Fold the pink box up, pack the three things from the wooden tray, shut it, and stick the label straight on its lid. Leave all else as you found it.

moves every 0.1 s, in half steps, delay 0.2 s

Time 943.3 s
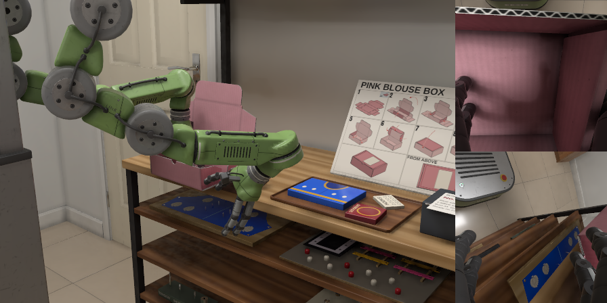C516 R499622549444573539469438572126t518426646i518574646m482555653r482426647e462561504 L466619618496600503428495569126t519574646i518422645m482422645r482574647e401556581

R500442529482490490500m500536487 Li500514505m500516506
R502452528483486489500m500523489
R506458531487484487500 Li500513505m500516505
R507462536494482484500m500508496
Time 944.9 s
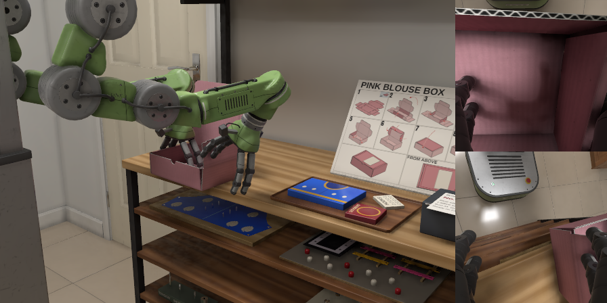C516 R501604560453587517447457573126t518426646i518574646m482572647r482426647e464550511 L466619618496600503428495569126t519574647i518425646m482424646r482574646e401556581

Rm500501500 Li500517506m500521506
R508502517504498498500t500506500i500494500m500496499r500506500 Lm500522506
R524504543515496496500t500512500i500488500m500491499r500511500 Lt499498501i500518506
R527502560521496495500t500512500i500488500m500491499r500511500 Lr500497501
R515500556521498495500t500509500i500489499m500490499r500510499 Lm500522506
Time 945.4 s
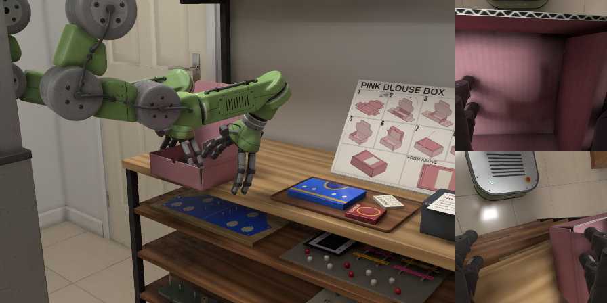C516 R503605564454586520445454570118t518433647i518567647m482566647r482433647e466552512 L466619618496600503428495569126t519574647i518425646m482425646r482576646e401556581

R497494547518500495500t500506500i500489500m500490499r500511499 Lm500523506r500497501
R486490541515502496500t500505500i500488500m500490500r500511500 Li500519506
R479490541514502497500t500505500i500488500m500488500r500512500
R476492539514502500500t500507500i500488500m500488500r500513500 Lt501498501m500523507r500498501
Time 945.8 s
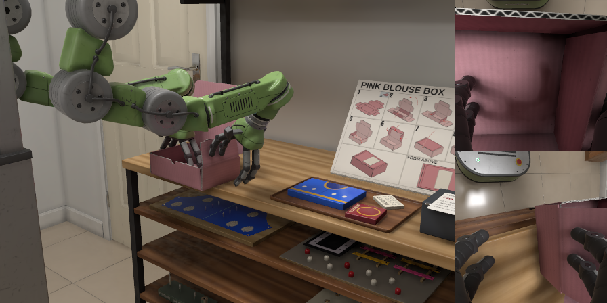C516 R504604574456584531443447563092t518443647i518552647m482551647r482447646e467555513 L467619618496600503428495569126t518574647i518425646m482425646r482574647e401556581

R476494535512502501500t500508500i500488500m500490500r500512500 Li500519505
R476496532t500509500i500495500r500505500
R476504527t500509500i500498500r500505500 Li500519505
R478512521t500510500r500504500 Lm500524506
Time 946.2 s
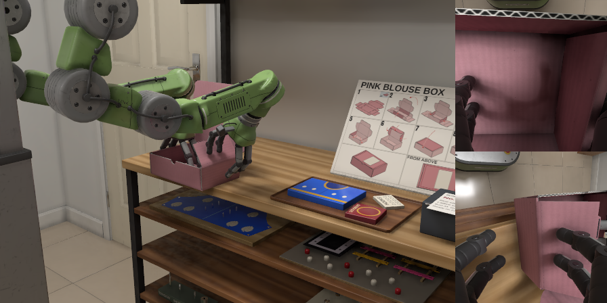C516 R499602581457582538444443560066t518453647i518535646m482533646r482460647e464557513 L467619618496600503428496569126t519574647i518426647m482425646r482574647e401556581

R483520515501500498500t500499500i500499500m500503501r500503500e491520499 Le511504495
R487526508503498492500t500507499i500486498m500491499r500515498
R489528505503498485500t500517497i500474494m500478494r500528493
R492528502500500478500t500523495i500471491m500472491r500531490
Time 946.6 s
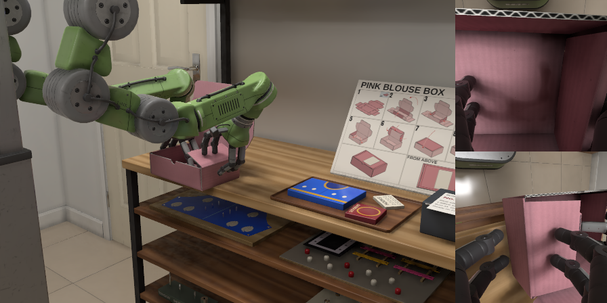C516 R496605584459582539442443559057t518459647i518532646m482531646r482466646e462560513 L467619618496600503428496569126t519574647i518426646m482425646r482574647e401556581

R493528495496502473500t500497501i500512502m500513502r500488502
R495526494493502471500i500523505m500526506r500478505
R494530491489502470500i500525504m500529505r500475505
R496524492485502468500i500515501m500511501r500491501 Lt499497501m500525507
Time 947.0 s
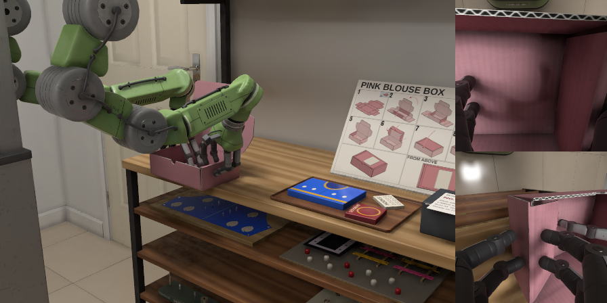C516 R495609584474588538434454560048t518468646i518532646m482530646r482471646e455564509 L467619618496600503428496569126t519574647i518426646m482425646r482574647e401556581

R497518493486502474500m500499499r500499500
Ri500500501m500494499r500503499 Li500519506
R501508498496502495500i500496500m500494499r500502500 Lt500498500m500525506
R501506498i500493500m500494499 Lm500526506
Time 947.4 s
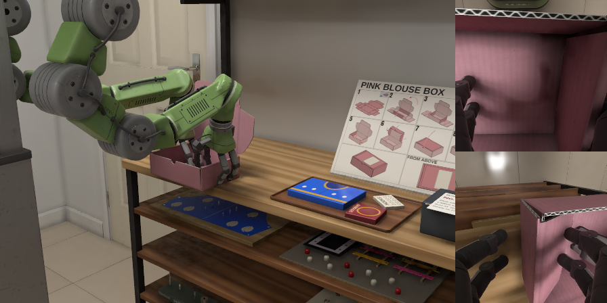C516 R494612583489594532428470563067t518464647i518548647m482541647r482463647e451566506 L466619618496600503428496569126t518573647i518426646m482425646r482574647e401556581

Ri500492500m500493500 Lt500499500
Ri500491500m500493500 Li500519505
Rt500501500i500495500m500497500r500501500 Lt500501500
R498504499493502493500t500506500i500502500m500500499r500506500 Lt501501500
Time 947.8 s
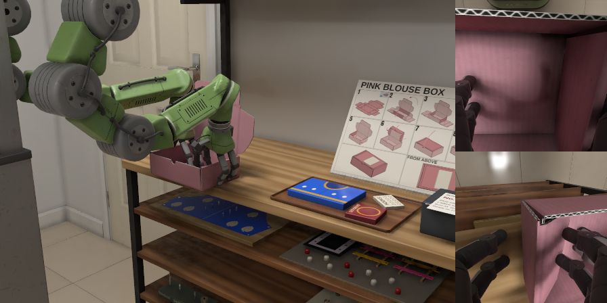C516 R494613582490594532429471564063t518464647i518544647m482538647r482464647e450566506 L467619618496600502428496569126t518572647i518426647m482426647r482574647e401556581

R493506500484504481500t500512500m500501500r500512500
R490510500475506473500t500512500r500512500 Lr500497501
R491512503473506472500t500512500r500513500 Lt500500501i500518505
R496510502480504479500t500512500i500501500r500513500
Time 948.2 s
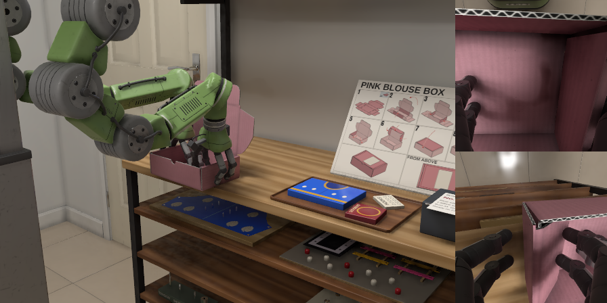C516 R493614582501597523428485568055t518475647i518546647m482539647r482473647e449566506 L467619618497600502428496569126t519574646i518427647m482426647r482574646e401556581

Rt500512500m500499500r500513500
R503502499498500499500t500502499i500494500m500493500r500504498
R503502499502500504500t500500498i500490499m500490499r500503497 Lt500497501
R503502499504500505500t500504498i500485499m500485499r500506497 Lt500496501
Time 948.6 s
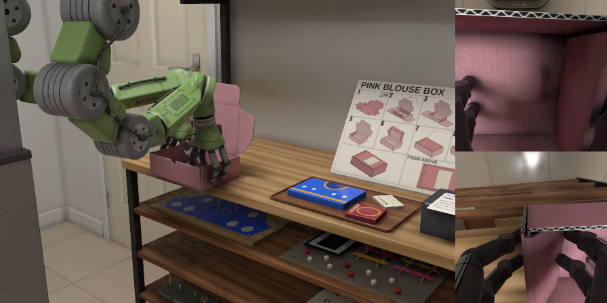C516 R493614582510598515428497570044t518486647i518546647m482540647r482486647e449566507 L467619618496600503428496569126t519576646i518426647m482426646r482573647e401556581

Rm500487498r500507498
R502500501502498504500 Lt500497501
R502500501502498504500t500504499m500492499r500506498 Li500518505r500499500
R502500501504500505500t500505498i500496499m500493499r500508497 Lt499498501
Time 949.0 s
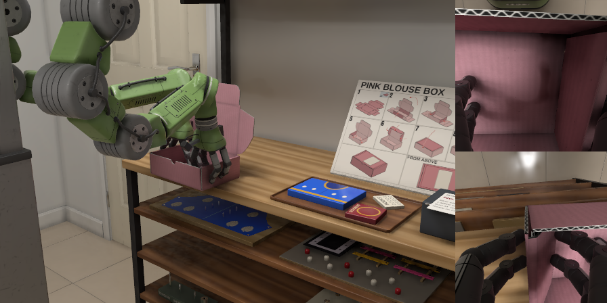C516 R493615582507598517428493569030t518488646i518534646m482530646r482489645e449566507 L467619618496600502428496569126t519574646i518426647m482426646r482573647e401556581

R502500501507500505500t500506497i500495499m500492498r500509496 Lm500525507
R501500503508498506500t500509497i500491499m500488498r500512496 Lr500499501
R499500502507498507500t500509497i500491499m500487497r500513495 Li500517505
R499500502507498507500t500510496i500492498m500488497r500514494 Lr500500501
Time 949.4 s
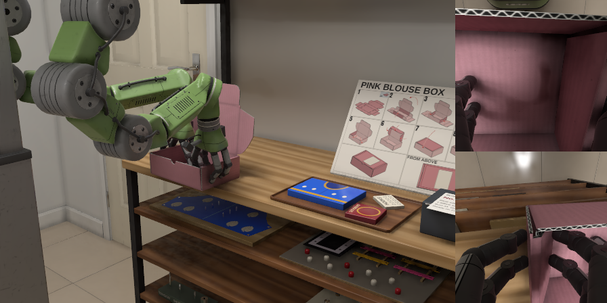C516 R493615582504598521428488568024t518490645i518531646m482527646r482491645e449566506 L467619618497600503428496569126t518574647i518427647m482426647r482573646e401556581

R499500504507498507500i500494499m500489497r500514494 Lm500524506
R498500503507498507500t500510496i500494499m500488497r500515493 Lt501499501r500498501
R498500503509498508500t500510495i500493498m500487496r500516492
R498500503509498511500t500511495i500491498m500486496r500517492 Li500516505
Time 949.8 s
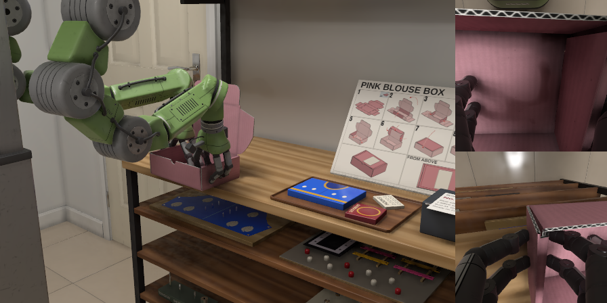C516 R494615581499597526428481566018t518492645i518527646m482524646r482493644e449567505 L467619618497600503428496569126t518574647i518427647m482426647r482576646e401556581

R498498503511498512500t500512494i500490497m500484495r500518491 Lr500497501
R497498505510498510500i500488497m500483494r500519490 Lr500497501
R497500505509498508500t500513493i500487496m500481493 Lt500497501
R497500505509498508500t500514493i500486496m500480493r500520489
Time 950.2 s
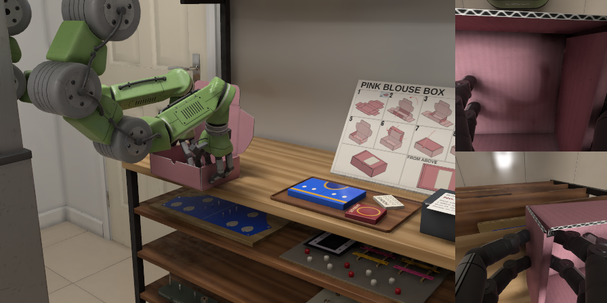C516 R494615581492594532428472564017t518493644i518527646m482524646r482494644e449567504 L467619618497600503428496569126t519575646i518427647m482426647r482574647e401556581

R497498505509498508500t500514492i500485495m500479492r500521488 Lt500496501
R497498505509498508500t500515492i500483494m500477491r500522487
R497498505507498507500 Li500515505
R497498505505498506500t500516491i500481493m500475489r500524486 Lt500499501
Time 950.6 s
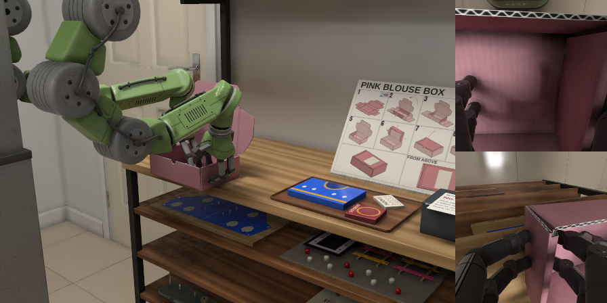C516 R494615581487592537429465561016t518494644i518526646m482524646r482494644e449567504 L467618618497600503428496569126t519573647i518427647m482426647r482574647e401556581

Ri500479492m500473488r500525485
hold
Rt500517490i500481493m500474489r500527483
Lt499498501m500523506
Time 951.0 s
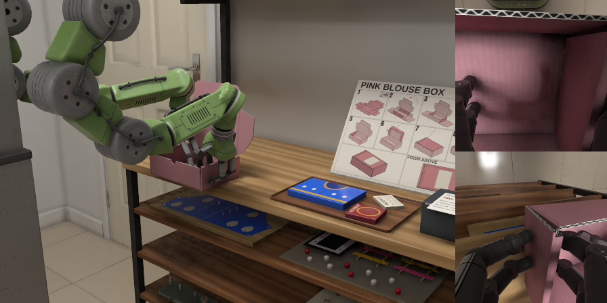C516 R494615581484591538429463560010t518495643i518521644m482520644r482495643e449567504 L467618618496600502428496569126t519574647i518427647m482426647r482574647e401556581

R494496508500500500500 Li500514504
R492498509491502492500t500514492i500491497m500482492r500522486 Lm500523505r500499501
R490500510482504480500t500512494i500495499m500485495r500520489
R489502512475506476500t500510495i500497500m500488496r500517491
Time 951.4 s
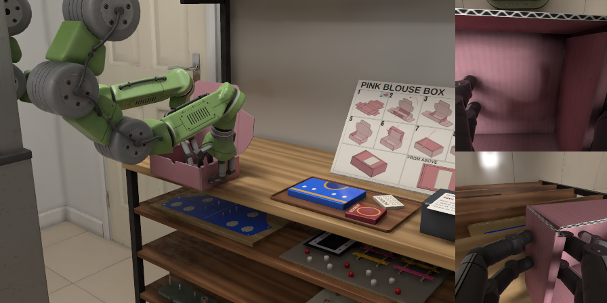C516 R494615581487593535429467562005t518496643i518518643m482517643r482496643e449567504 L467618618496600502428496569126t518574647i518427647m482426647r482574647e401556581

R489502512477506477500i500499500m500490496r500516491
R489504512486504485500t500509495i500501500m500491497 Lt501497501
R490504510495502494500m500492497r500515492 Li500513504r500496501
Rt500508495m500494498r500514492 Lm500522506
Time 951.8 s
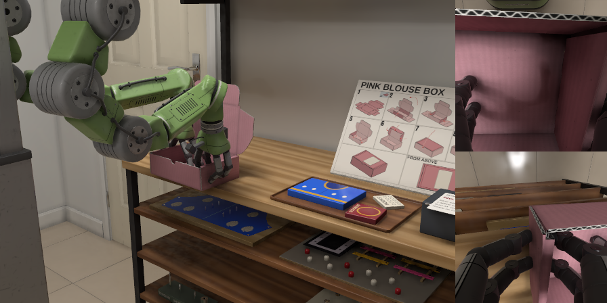C516 R494615581503598522428488568006t518496643i518518643m482516643r482496643e449566505 L467618618496600503428496569126t518574647i518427647m482427646r482576646e401556581

Rt500508496i500496499m500496500
hold
Ri500497499m500497499r500513493 Lr500498501
Ri500498499 Li500512504
Lt500499501m500521506r500499501
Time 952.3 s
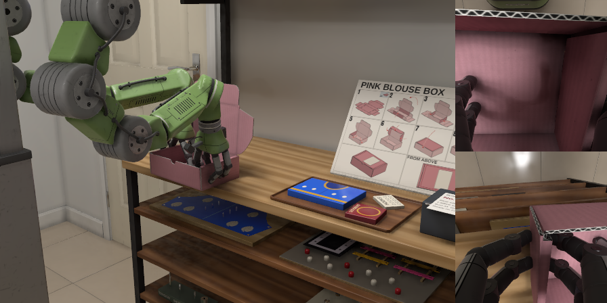C516 R494615581504598521428489568006t518496643i518517643m482517644r482496643e449567505 L466618618496600503428495569126t519575647i518427647m482426647r482574647e401556581

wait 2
R495502504t500510495i500494498m500493498r500516492 L489488498
R497500501500500500500t500514492i500488495m500487495r500521487 L492446497509500516500i500512504
R499500497t500512493i500486494m500484494r500520488 L504410498i500504501m500515504
R501498498i500484493m500482493r500518489 L503396502505504506500i500492497m500489497r500501499
R507498515500498500500t500510494 L484416528499510497500t500501499i500490496m500482495
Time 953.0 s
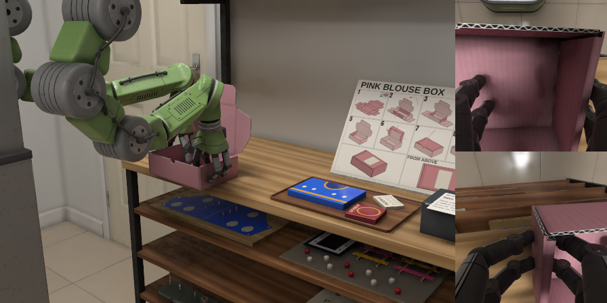C516 R494616582504598521428489568004t518499642i518519643m482519644r482499642e448567505 L466609618491599505428490569120t519573648i518437650m482446652r482572648e402551580

R515498535500494500500 L462442559494518491500i500491497m500483495r500502499
R520500548500492500500 L450458577491520489500
R522500546501494498500i500484493 L451464578490520490500
R514500529 L468478551493514493500m500498499
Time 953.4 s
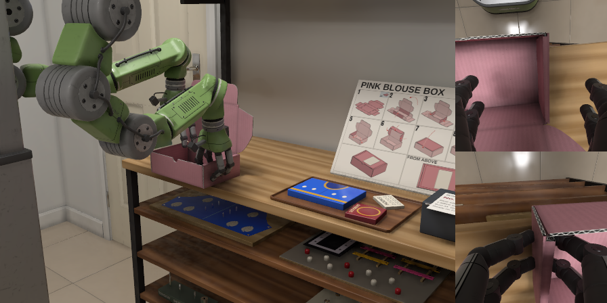C516 R497615587503598521425488566004t518498642i518518643m482519644r482499642e452566511 L460595628497600502436496576126t519573647i518427647m482428647r482574647e399546584

L489490517
R499498497500500500500
Ri500483493r500517490 L499498494
hold
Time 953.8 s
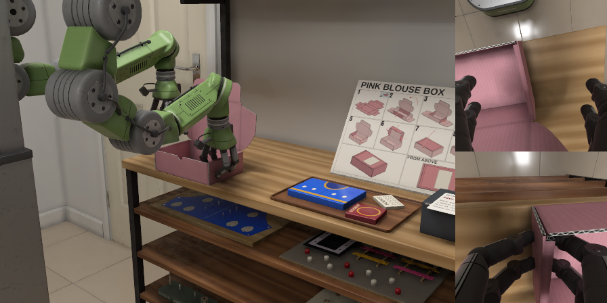C516 R499616591503598521425489565004t518498642i518518643m482519644r482499642e454566514 L457592635500600499440501580126t519574647i518426647m482426647r482574646e398544587

hold
hold
hold
R497498498 L498500499
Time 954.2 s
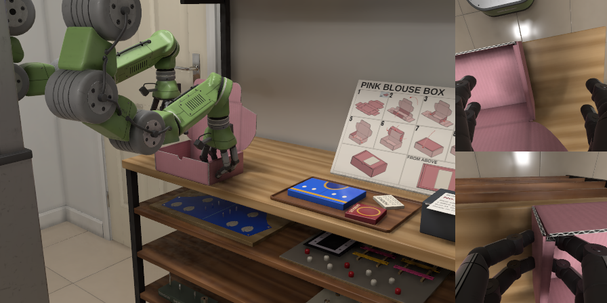C516 R499616591503598521425489565004t518498642i518518643m482519644r482499642e454566514 L457592635500600499440500580126t519574647i518426647m482426647r482574646e398545587

hold
Rt500509495i500482492
hold
hold
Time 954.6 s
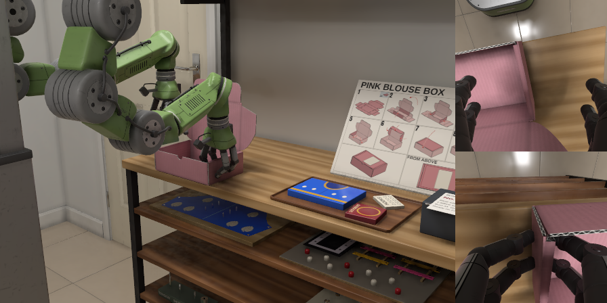C516 R498615591503598521425489565004t518498642i518518643m482519644r482499642e454566514 L457592635500600499440500580126t519574647i518426647m482426647r482574646e398545587

B501496500
B505485500
L502500497 B510470499
L509500494 B515457498
B518449498
Ri500482491m500483494r500516491 B518448498
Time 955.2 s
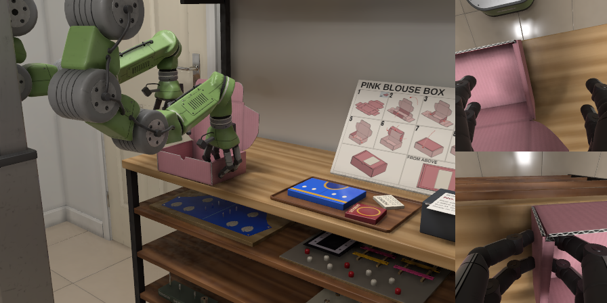C516 R505615588504598521425489565004t518498642i518518643m482519644r482499642e465566510 L463592632501600499440501580126t519574647i518426647m482426647r482574646e409545583

B516454499
B512465499
B507480500
hold
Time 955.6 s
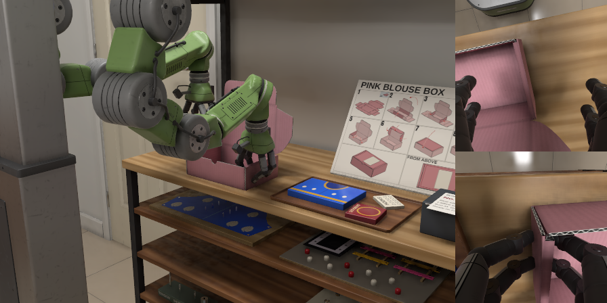C516 R528616578503598522425488565004t518498642i518518642m482519644r482499642e483566501 L487592622499600500441500581126t519574647i518426647m482426647r482574646e428545575

hold
hold
hold
hold
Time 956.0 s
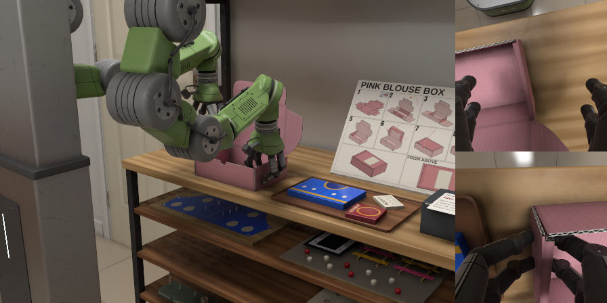C516 R529615578504598521425489565004t518498642i518518642m482519644r482499642e485566501 L488592622500600499441501581126t519574647i518426647m482426647r482574646e429545574

hold
hold
hold
hold
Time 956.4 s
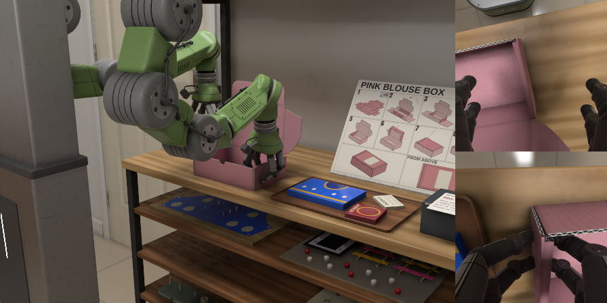C516 R530616578503598521425488565004t518498642i518518642m482519644r482499642e485566501 L489592621500600499441500581126t519574647i518426647m482426647r482574646e429545574

Rt500507496i500486493m500487495r500512493 L484474530500526500500t500497500i500503500m500503500r500497500
R499498502498500499500t500502499i500495498m500495499r500504498 L474448557501554498500t500491500i500509500m500509500r500491500
R497490508493500493500t500499500i500501500m500501500r500499500 L471442565505566496500t500488500i500512500m500512500r500488500
R494478513485498487500t500499500m500501500r500499500 L472456556509566494500t500490500i500511500m500511500r500489500
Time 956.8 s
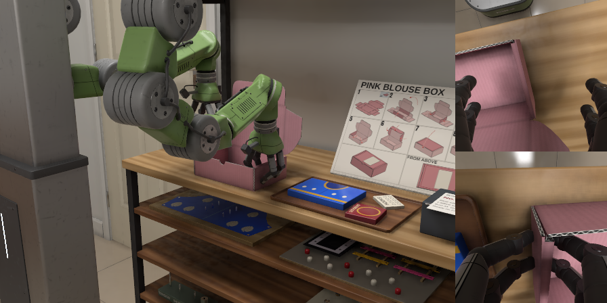C516 R530615577504598521425489565004t518498642i518518642m482519644r482499642e485566501 L487589626500600500451500587126t519571647i518428647m482429647r482572647e430543577

R494454508483498493500t500498500i500501500m500502500r500499500 L475472541514564490500t500493500i500511500m500511500r500489500
R498430503485498504500t500498500i500502500m500502500r500499500 L478486526517562485500t500495500i500511500m500511500r500489500
R500420500485500512500t500492501i500506501m500506501r500492501 L479492520520560482500t500495500i500511500m500511500r500489500
R509422497485500512500t500481502i500516502m500513501r500479502 L480494518520560482500t500494500i500511500m500511500r500489500
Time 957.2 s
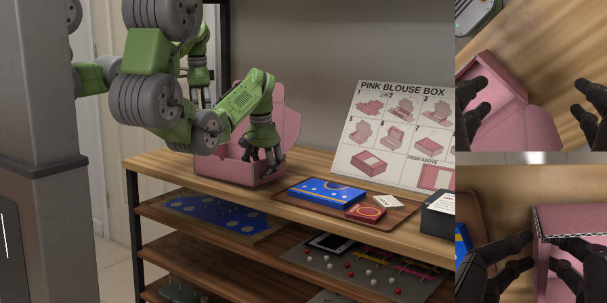C516 R529609579508599512424499565009t518495643i518520643m482521644r482496643e487561507 L482581637507600505496495600099t519558647i518443647m482444647r482557647e427546580

R550452473489500509500t500476503i500520503m500518502r500474503 L481494521520562482500t500493500i500511500m500511500r500488500
R594486447494500506500t500476502i500522502m500520501r500474502 L483496522520562482500t500492500i500511500m500511500r500488500
R618504432496500502500t500479501i500521501m500520500r500477501 L483494522520562482500t500491500i500510500m500505500r500495500
R622506430496500499500t500480501i500520501m500520500r500479501 L484494520518558483500t500491500i500505500m500505500r500495500
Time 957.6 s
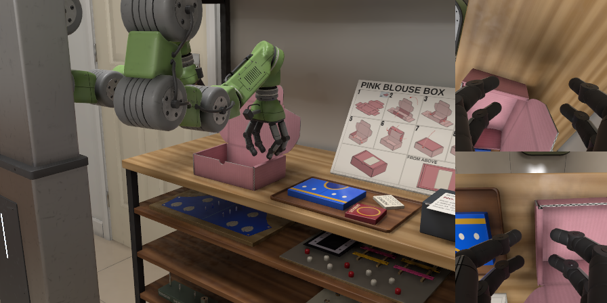C516 R536597576501600503424499565048t518473646i518538646m482536646r482475646e494552512 L478580641524596512537479591078t519550647i518457647m482457647r482543647e421555578

R615520433496502499500t500481500i500519500m500519500r500480500 L489494512512536489500t500491500i500503500m500504500r500496500
R601532443t500482500i500518500m500519500r500481500 L495496504505514496500t500500499m500502500r500498500
R562524465t500482500i500518498m500518499r500482500 Lt500497499i500508499m500508499r500492499
R523508487499500497500t500483500i500517494m500517495r500482499 Lt500497500i500501500m500502500r500499500
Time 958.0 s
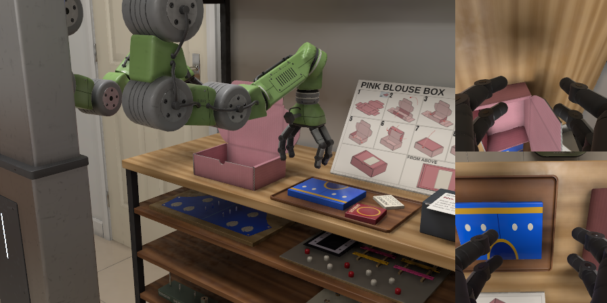C516 R560600562499600500425499566100t518447647i518563647m482561647r482448647e505553512 L476579645538592512561466571060t519539647i518464647m482463647r482536647e418558579

Rt500486499i500517491m500516492r500483497 L497500498t500495500i500499500
Rt500485495i500518489m500517489r500483494 Lm500498500
Rt500483490i500519487m500519488r500483490 Lt500498500
Rt500482487i500514490m500517489r500482488
